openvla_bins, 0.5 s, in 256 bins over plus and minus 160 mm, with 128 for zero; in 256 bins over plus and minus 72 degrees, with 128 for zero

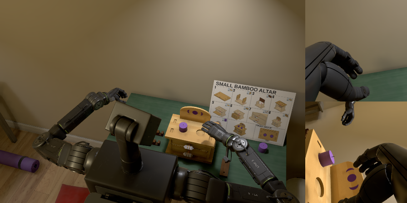R 270 147 1398, -11 -1 99, -81 -58 -10, 58, tips 12 4 104, 18 75 105, 3 74 105, -10 75 102, -23 76 91. L -148 -14 1555, 65 43 63, -8 86 -50, 22, tips 13 -22 105, 18 -56 106, 4 -56 106, -11 -57 102, -23 -59 92. Base. Camera 1342, -6 -71 -70

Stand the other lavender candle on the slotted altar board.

212 161 151 127 167 166 185 128 128 128 128 128 128 128 128 128 128 128 128 128 128 128 128 128 128 128 128 128 70 128 128 128 128 128 128 128 128 128 128 128 128 128 128 128 128 128 128
